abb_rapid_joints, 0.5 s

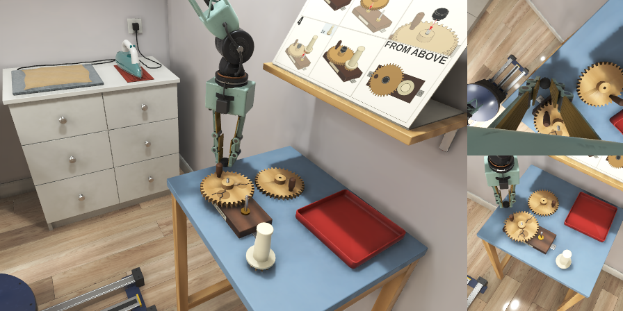R joints 14 59 86 -1 36 -52, 886 -220 55, -1 0 -100, 62 -78 -1, 29. Torso joints 224. Camera 448 -948 594, 46 71 -53, 86 -50 6
MoveAbsJ [14.3,58.7,85.9,-0.7,36.1,-52.1], vmax, fine, tool0;
g_MoveTo 29.3;
Set_torso [224.0];

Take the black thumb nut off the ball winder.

MoveAbsJ [14.2,60.1,86.1,0.1,33.9,-50.4], vmax, fine, tool0;
g_MoveTo 20.6;
